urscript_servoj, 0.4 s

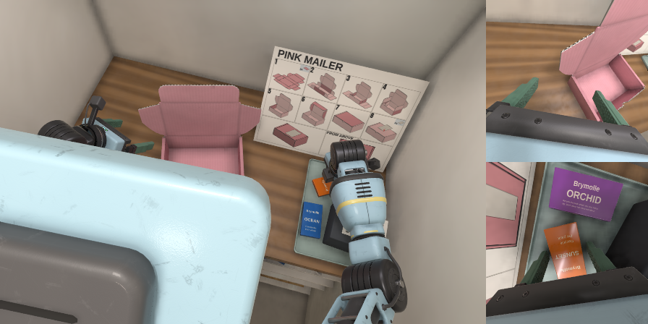R joints 47 40 -35 64 40 -86 79, 511 -472 18, 6 -17 -98, -95 -31 0, 72. L joints 38 17 -27 100 33 -75 1, 550 107 155, 56 -41 -72, -55 -83 5, 105. Torso joints 520. Base. Camera 117 -156 915, 44 -4 -90, 5 -100 6
servoj([0.8159, 0.6898, -0.6042, 1.1199, 0.7004, -1.5042, 1.3781]) # right
rq_move(88) # right
servoj([0.6629, 0.2902, -0.4749, 1.7482, 0.5844, -1.3166, 0.0250]) # left
rq_move(11) # left
set_torso([0.520])
set_base([0.000, 0.000, 0.0000])

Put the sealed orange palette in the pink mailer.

servoj([0.8161, 0.6889, -0.6051, 1.1175, 0.6999, -1.5020, 1.3775]) # right
rq_move(190) # right
servoj([0.6633, 0.2896, -0.4753, 1.7467, 0.5844, -1.3162, 0.0247]) # left
set_base([0.000, 0.000, 0.0002])
